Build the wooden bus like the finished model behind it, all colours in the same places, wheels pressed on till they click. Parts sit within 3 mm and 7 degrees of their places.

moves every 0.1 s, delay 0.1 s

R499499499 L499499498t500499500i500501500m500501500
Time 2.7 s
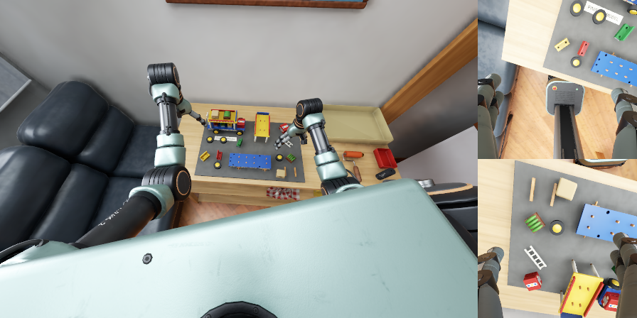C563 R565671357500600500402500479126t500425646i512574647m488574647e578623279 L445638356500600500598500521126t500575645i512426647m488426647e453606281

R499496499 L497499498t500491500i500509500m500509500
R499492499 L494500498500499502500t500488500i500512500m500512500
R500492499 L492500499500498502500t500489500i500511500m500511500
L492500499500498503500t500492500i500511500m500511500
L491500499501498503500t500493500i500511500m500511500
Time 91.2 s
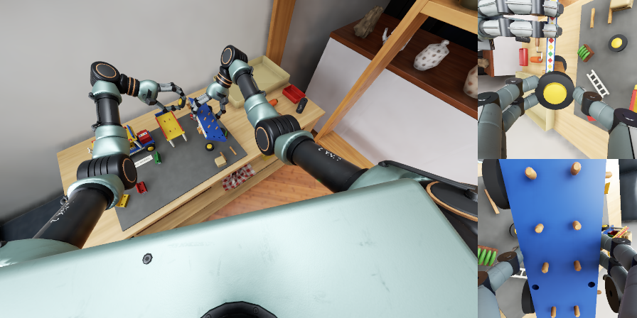C563 R467631365449578465425439475081t500454645i512552646m488553646e527591311 L439622375573563525446576464038t500526645i512471647m488471646e419598285

hold
L502500498501499499500
L503501498501498499500
L504503498501498498500
L505504499
L507506499
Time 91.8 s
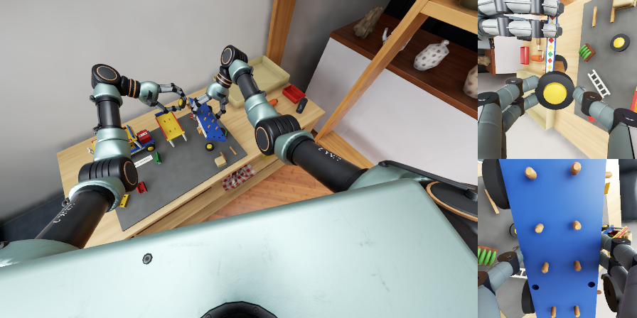C563 R467631365449578465425439475081t500454645i512552646m488553646e527591311 L440623375574562527448577464038t500526645i512471647m488471646e419600284

L508504500
L507504501
L506503501
L505502500
L504501500
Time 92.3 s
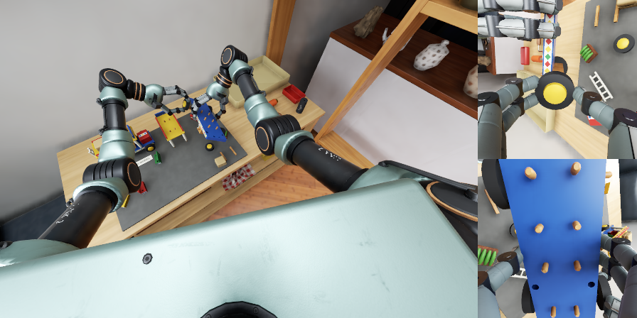C563 R467631365449578465425439475081t500454645i512552646m488553646e527591311 L443626376574561527449578464038t500526645i512471647m488471646e421600284

L503500499
hold
hold
Lt500471488i500525492m500525492
Lt500490497i500509498m500509498
Lt500501500i500499500m500499500
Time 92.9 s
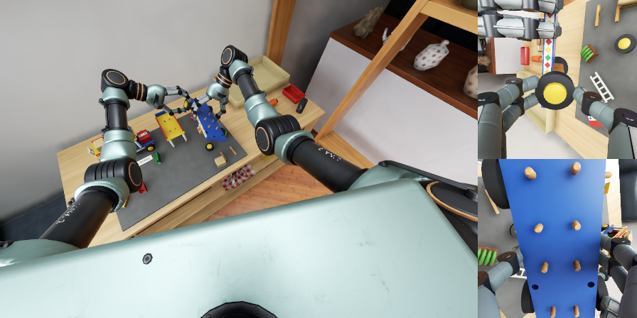C563 R467631365449578465425439475081t500454645i512552646m488552646e527591311 L444626376574561527449578464039t500527645i512471647m488471646e422601284

Lt500502500i500498500m500498500
Lt500502500i500497500m500497500
Lt500503500i500496500m500496500
Lt500507500i500495500m500494500
Lm500496500
Li500498500m500498500
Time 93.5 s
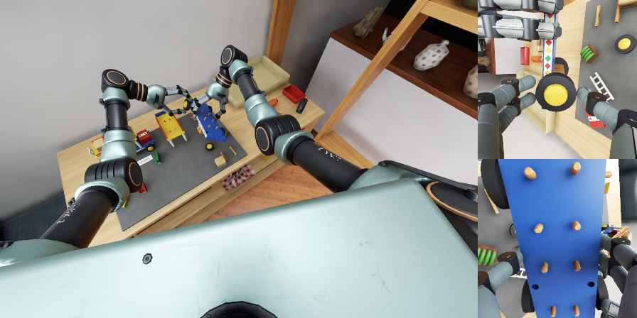C563 R467631365449578465425439475081t500454645i512552646m488552646e527591311 L444626376574561527449578464051t500533645i512466647m488465646e422601284

hold
hold
L498497498
L496495497
L494493496
L494493496t500496500i500504500m500504500
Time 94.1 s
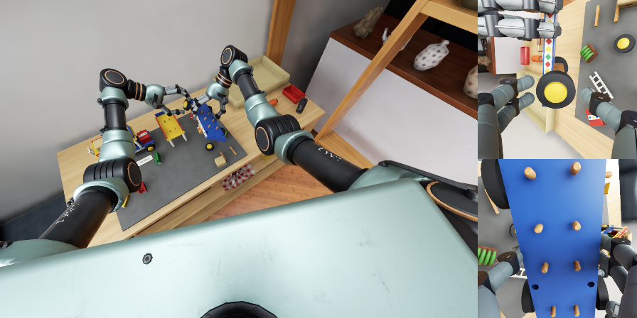C563 R467631365449578465425439475081t500454645i512552646m488552646e527591311 L443625376574561527449578464055t500536645i512465647m488464646e421600284

L495493496t500489500i500512500m500512500
L496494497t500489500i500512500m500512500
L498496498500499501500t500489500i500512500m500512500
L499497498t500497499i500503499m500502499
L501498499500500501500t500485495i500512496m500512496
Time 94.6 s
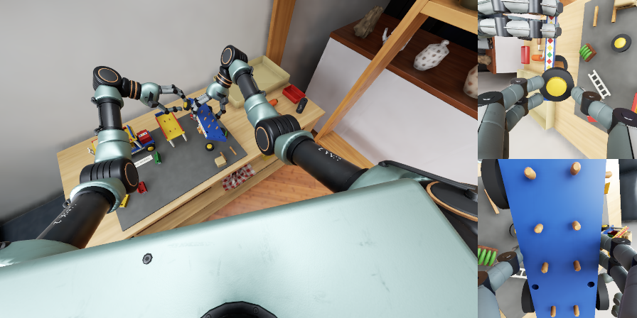C563 R467631365449578465425439475081t500454645i512552646m488552646e527591311 L440623375573562528449577463030t500524645i512478647m488477647e419600283

Lt500496501i500504500m500505500
L503499499t500499502m500502501
L503501499t500500501i500500501m500500501
L504502500t500483493i500513496m500512496
L505502500t500496498i500503499m500503499
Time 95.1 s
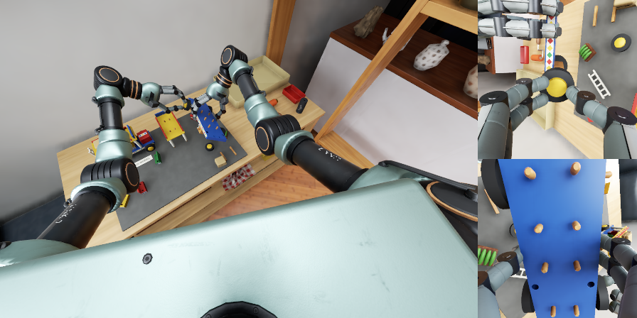C563 R467631365449578465425439475081t500454645i512552646m488552646e527591311 L441624375573562527448577463018t500518645i512483646m488482646e420600283

R500497498501499501500 L505501499t500504502i500497501m500498501
R499496497 L504501498t500511505i500494502m500494503
R497494496502498502500 L505501497t500511505
R495492496502497502500 L507502496t500510504
R493491496502497503500 L508503496i500499500
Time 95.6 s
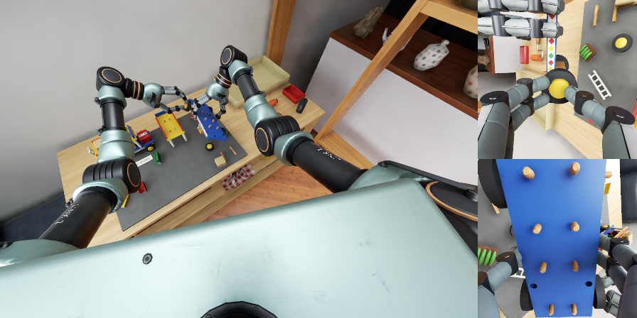C563 R467631364449579465425440474081t500451645i512550646m488550646e526591310 L442624375573562528448577463017t500517645i512483646m488483646e421601283

R492490496502496503500 L510504496t500507502
R492491496503496503500t500546490 L510504496i500499501m500498501
R492490497 L510505496m500497501
L509504497i500497502m500496501
R494492498502497504500t500547489i500466494m500467493 Lt500503501m500496501
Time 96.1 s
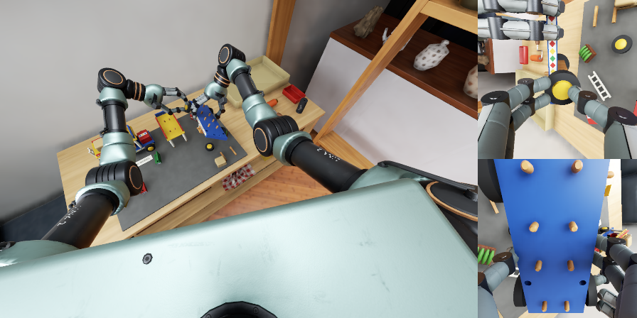C563 R466630364450579465425441472081t500447645i512546646m488545647e525591310 L443625375573563528448577463021t500522646i512485646m488484646e421602282

Lt500502501i500496502m500496501
Lt500501501
Ri500469495m500470494 L507502498t500505501i500496500m500490502
L502500498500500499500t500506500i500496499m500488501
L498497498t500507500m500487502
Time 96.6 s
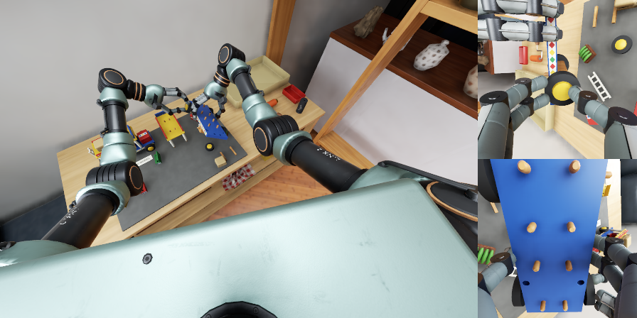C563 R465630364450579465425440472081t500445645i512544646m488543647e525590310 L443625374573563528447577463024t500522646i512480647m488483646e422602282

L495496499500499500500
L493495499t500506501m500500501
L491494499i500499500m500504499
L491493499t500502501m500505499
R501498498 L491492499t500497500
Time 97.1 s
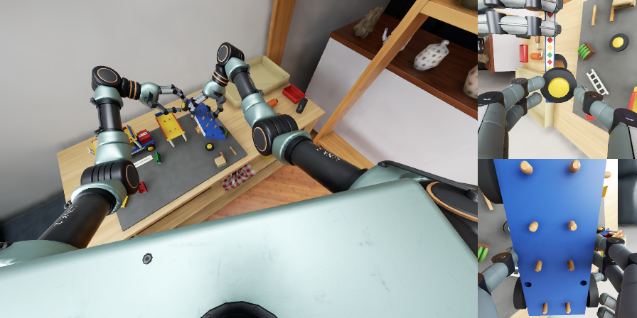C563 R464628363449578465427439469081t500447644i512546647m488545647e525590310 L439623375572563529448577463036t500529646i512477647m488475647e419601282

L492493498t500496499
L492493498t500496499
L493494499
L496495499
hold
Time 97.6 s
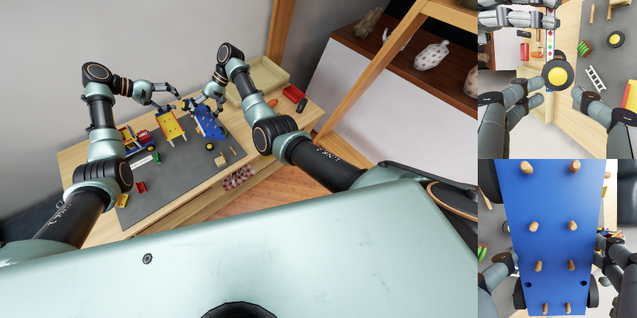C563 R464628363448578465428438469081t500447644i512546647m488545647e525590310 L435620375572563529448577463031t500525645i512477647m488476647e416599283

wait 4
L502499498
hold
hold
hold
B500496500
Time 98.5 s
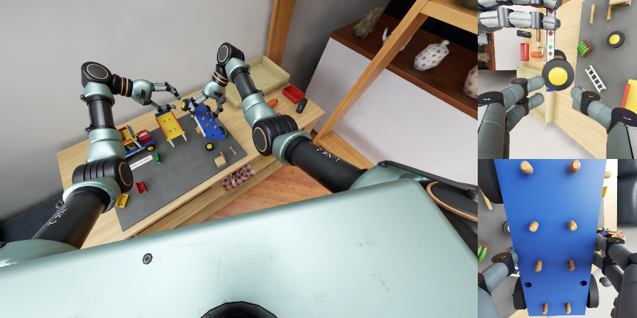C563 R464628363448578465428438469081t500447644i512546647m488545647e525590310 L435620374572563529448577463031t500525645i512477647m488476647e416599283

B501484500
B501468501
B502453501
B502445501
B502444501
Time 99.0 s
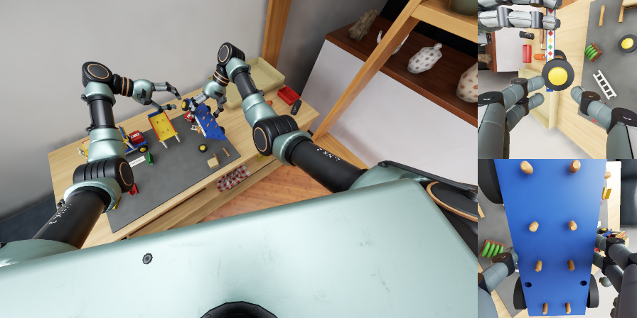C563 R465628364449578465428439469081t500447644i512546647m488545647e524590310 L436620375573563529448577463031t500525645i512477647m488476647e416599283

B501449501
B501463501
B501481500
hold
hold
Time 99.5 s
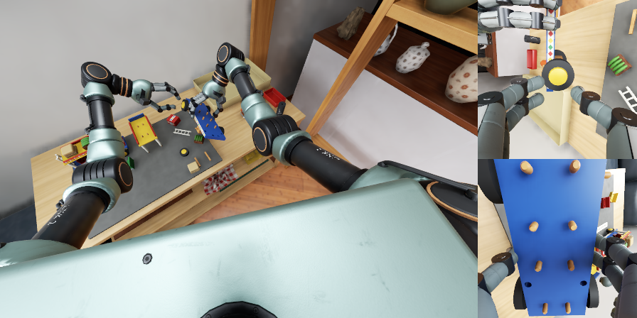C563 R463628363448578465428438469081t500447644i512546647m488545647e522590310 L434620374572563528447577463031t500525645i512477647m488476647e413599282

hold
hold
hold
hold
hold
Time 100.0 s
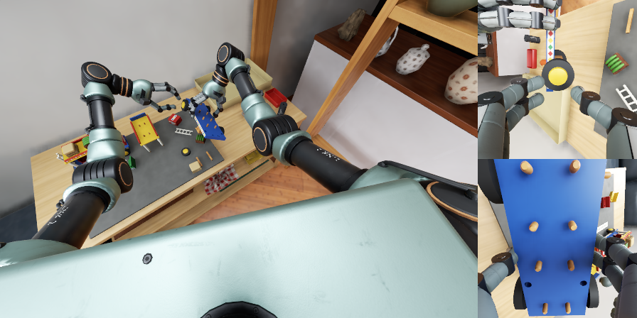C563 R464628363448578465428438469081t500447644i512546647m488545647e525590310 L435620374572563529448577463031t500525645i512477647m488476647e416599283

hold
hold
hold
L497502496499499502500t500505500i500495500m500495500
L491507492497499504500t500514500i500486500m500487500
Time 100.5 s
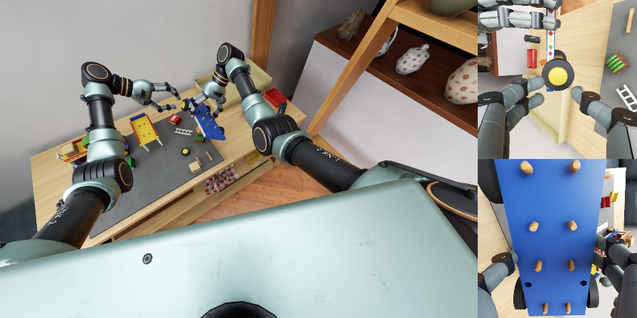C563 R464628363448578465428438469081t500447644i512546647m488545647e525590310 L435620374572563529448577463031t500525645i512477647m488476647e417599283

L480517486494498509500t500514500i500486500m500486500
L472526481492497513500
L469537476489495518500
L472544473487495522500
Ri500467493m500467494 L482550473487495525500
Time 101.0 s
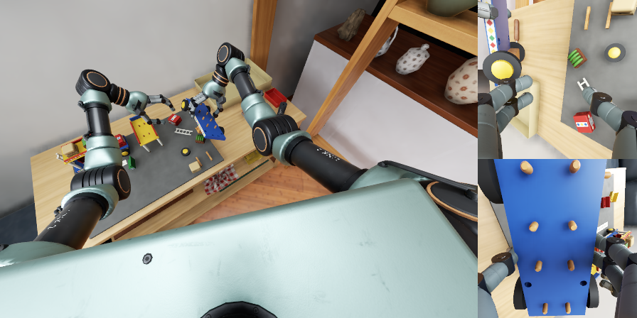C563 R464628363448578465428438469081t500447644i512546647m488545647e525590310 L422634366555580522436558450059t500539645i512463647m488462647e414602279

L494554475487496526500
L510557479487497526500
L522554483489497525500
L529552486491498523500
L528544490494499518500
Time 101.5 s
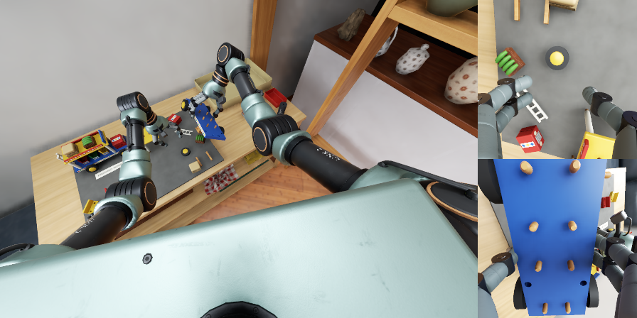C563 R464628363448578465428438469081t500447644i512546647m488545647e525590310 L423663355514599505423514437060t500539645i512462647m488462647e429612274

L520532494496500511500
L511521497499500506500
L503509499500500502500
hold
hold
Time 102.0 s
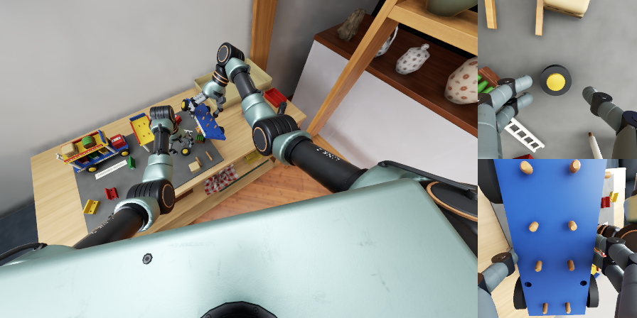C563 R464628363448578465428438469081t500447644i512546647m488545647e525590310 L430676353500600500422500437060t500539645i512462647m488462647e441614274

hold
L501503499
L501508499
L500513499
L500515499
L500513499
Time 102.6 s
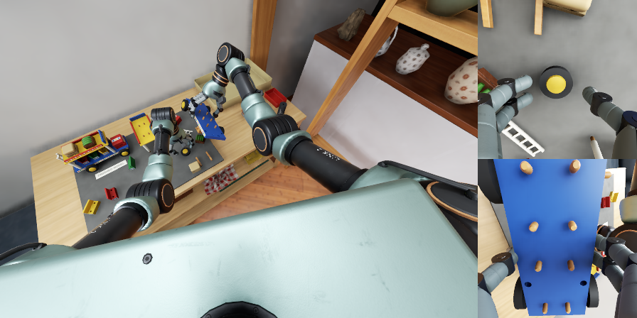C563 R464628363448578465428438469081t500447644i512546647m488545647e525590310 L430679353500600500422500437060t500539645i512462647m488462647e441614274

L501509499t500496500i500504500m500504500
L501506499t500495500i500505500m500505500
L501503499t500495500i500505500m500505500
Lt500495500i500505500m500505500
L500499499t500495500i500505500m500505500
